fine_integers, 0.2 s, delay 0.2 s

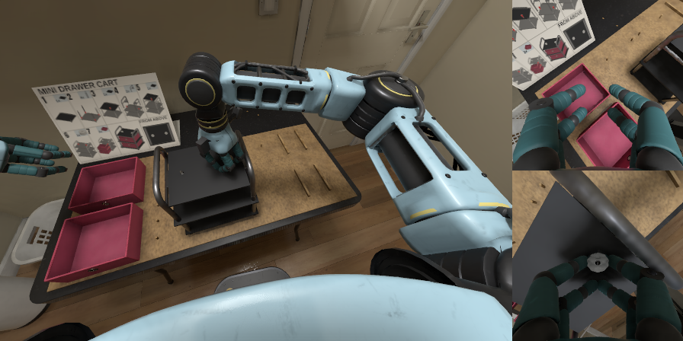R 417 18 229, 0 0 -100, -67 -74 0, 21, tips 18 -18 130, 19 19 130, -19 6 126, -19 -7 126. L 469 409 278, 47 -33 -82, -58 -82 0, 30, tips 19 22 131, 19 -24 131, -19 -23 131, -19 22 131. Base. Camera 124 -12 595, 56 -11 -82, -19 -98 0
41678,1839,22875,29285,-11313,-12,2143,1803,-1829,12972,1857,1934,13028,-1857,633,12620,-1857,-697,12646,46918,40895,27772,27025,-8559,8538,2978,1905,2240,13126,1857,-2358,13135,-1857,-2302,13115,-1857,2240,13056,0,0,0

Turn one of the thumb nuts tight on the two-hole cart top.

42328,2313,22922,25966,-17683,-33,643,1841,-765,12666,1857,105,12364,-1857,-11,12394,-1857,-77,12425,46920,40900,27754,27024,-8559,8539,2967,1900,2261,13131,1857,-2308,13154,-1857,-2360,13128,-1857,2263,13057,-2,6,4
